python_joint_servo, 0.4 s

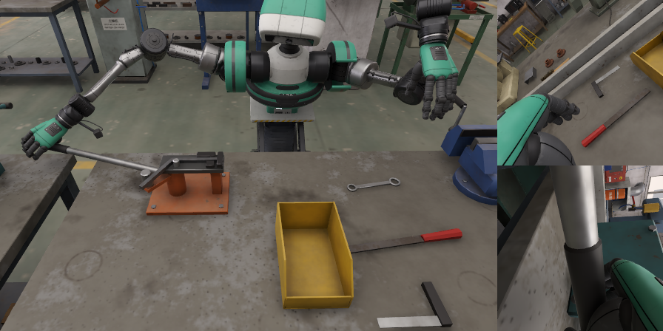R joints 6 114 -39 66 -122 9 -150, 405 -867 56, -7 -71 -70, 96 -23 14, 28, tips 14 21 125, 21 65 125, 4 65 125, -12 65 122, -28 67 109. L joints 105 38 -34 86 57 -115 26, 565 268 327, 1 0 -100, -100 -1 -1, 96, tips 15 12 123, 21 -106 124, 4 -106 125, -13 -107 122, -28 -104 102. Torso joints 161. Camera 1270 -165 707, -77 1 -64, 1 100 0
right.servo_j([0.109, 1.981, -0.686, 1.150, -2.133, 0.164, -2.624])
right.gripper.move(0.028)
right.move_thumb(0.014, 0.021, 0.125)
right.move_index(0.021, 0.065, 0.125)
right.move_middle(0.004, 0.065, 0.125)
right.move_ring(-0.012, 0.065, 0.122)
right.move_little(-0.028, 0.067, 0.109)
left.servo_j([1.825, 0.671, -0.600, 1.494, 0.991, -2.010, 0.454])
left.gripper.move(0.096)
left.move_thumb(0.015, 0.012, 0.123)
left.move_index(0.021, -0.106, 0.124)
left.move_middle(0.004, -0.106, 0.125)
left.move_ring(-0.013, -0.107, 0.122)
left.move_little(-0.028, -0.104, 0.102)
torso.move(0.161)

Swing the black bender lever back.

right.servo_j([-0.048, 2.001, -0.574, 1.108, -2.033, 0.180, -2.660])
right.gripper.move(0.014)
right.move_thumb(0.017, 0.054, 0.117)
right.move_index(0.021, 0.064, 0.126)
